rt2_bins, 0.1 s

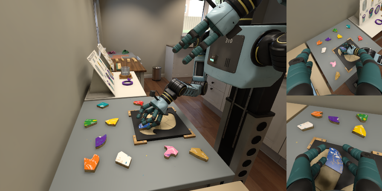R 472 40 41, 75 23 -62, 29 -96 0, 39, tips 19 -27 131, 19 28 131, -19 28 131, -19 -28 131. L 381 197 368, 57 -37 -73, -58 -82 -3, 112, tips 19 66 131, 19 -66 131, -19 -66 131, -19 66 131. Base. Camera 579 593 422, -17 -90 -41, -98 18 1

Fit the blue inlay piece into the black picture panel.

0 128 128 129 128 128 128 141 128 126 128 128 130 128 128 131 128 128 125 128 128 128 128 128 128 128 0 128 128 128 128 128 128 128 128 128 128 128 128 128 128 128
